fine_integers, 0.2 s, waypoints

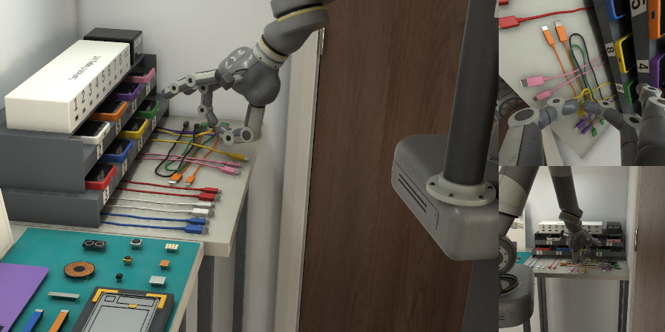R 405 425 911, 29 46 -84, 62 58 53, 4, tips 0 -16 159, 30 102 173, 0 11 160, -30 102 172. Base. Camera -944 607 1415, 90 -17 -39, -17 -99 4
40472,42529,91093,11116,27021,8535,377,0,-1616,15890,3034,10221,17260,0,1091,16047,-3034,10207,17238,0,0,0

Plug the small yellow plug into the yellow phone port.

40559,43008,91283,9209,27748,8742,0,0,-316,14989,3034,10017,17389,0,-912,14747,-3034,9961,17324,-1,0,-3
